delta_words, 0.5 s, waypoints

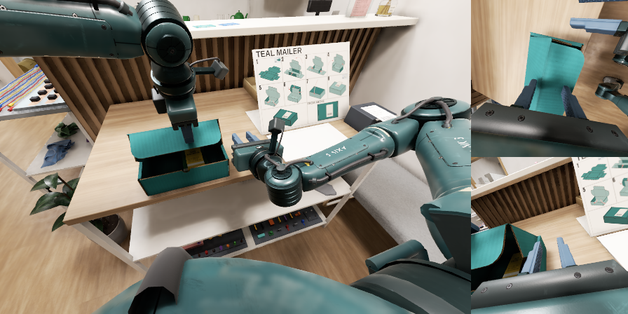R 18 295 384, -33 19 92, 94 7 32, 30. L -116 239 346, -11 94 33, 29 35 -89, 50. Base. Head -18 44. Camera 1238, 0 69 72, 100 0 0

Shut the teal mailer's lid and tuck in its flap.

R left 8 down 1 away 68 tipnear 29 ccw 7 tipleft 8 L down 2 away 1 tipaway 0 close 1 B500500500
